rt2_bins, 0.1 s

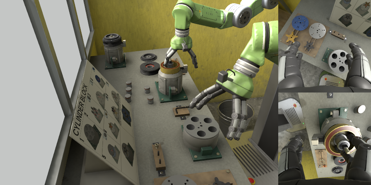R 486 -153 142, 2 -5 -100, 97 -23 3, 126, tips 19 -73 147, 18 68 145, -18 37 145, -18 -74 147. L 590 288 201, 54 9 -84, 21 -98 3, 126, tips 18 74 147, 18 -74 147, -18 -74 147, -18 74 147. Base. Camera 899 690 637, -19 -80 -57, -96 29 -8

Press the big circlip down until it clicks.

0 126 129 124 130 136 130 0 128 128 128 128 124 129 128 126 129 128 128 128 128 128 128 128 128 128 0 128 128 128 128 128 128 128 128 128 128 128 128 128 128 128
